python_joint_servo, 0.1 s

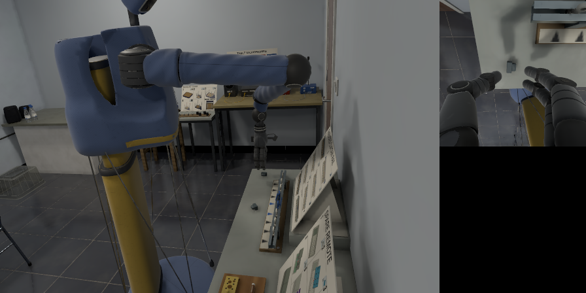R joints 85 12 -115 109 -69 -12 -60, 569 56 74, 0 -3 -100, -40 -91 3, 44, tips 0 -34 176, 15 32 178, -15 32 178. Torso joints 837. Base. Camera 273 -1456 798, 5 93 -37, 99 -9 -10
arm.servo_j([1.492, 0.207, -2.002, 1.909, -1.207, -0.216, -1.044])
arm.gripper.move(0.044)
arm.move_thumb(0.000, -0.034, 0.176)
arm.move_index(0.015, 0.032, 0.178)
arm.move_middle(-0.015, 0.032, 0.178)
torso.move(0.837)
base.move(0.000, 0.000, 0.000)

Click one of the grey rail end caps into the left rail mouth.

arm.servo_j([1.457, 0.251, -1.958, 1.921, -1.206, -0.252, -0.740])
arm.move_index(0.015, 0.033, 0.178)
